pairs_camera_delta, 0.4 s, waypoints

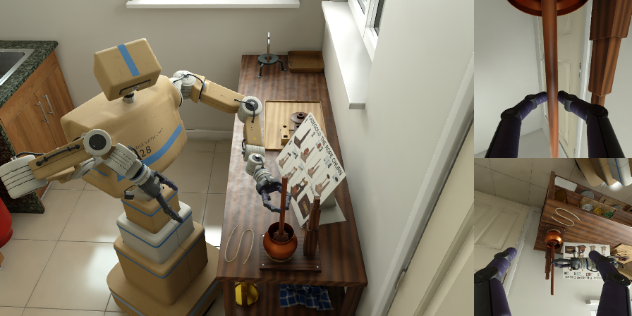R -184 134 1209, 54 55 64, -22 -64 74, 115, tips 0 -66 146, 0 65 147. L 155 170 1357, 36 61 -70, 93 -25 26, 11, tips 0 13 145, 0 -14 146. Base. Camera 1273, -3 -76 -65

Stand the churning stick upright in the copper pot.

R: position x=+0 y=+0 z=+0 thumb thumb_x=+0 thumb_y=+0 thumb_z=+0 index index_x=+0 index_y=+1 index_z=+0 | L: position x=+1 y=+48 z=+41 rotation rx=+0.0 ry=-0.2 rz=-0.1 grip=-11 thumb thumb_x=+0 thumb_y=-23 thumb_z=-11 index index_x=+0 index_y=+36 index_z=-22 | base forward=+0 left=+0 turn_left=+0.0
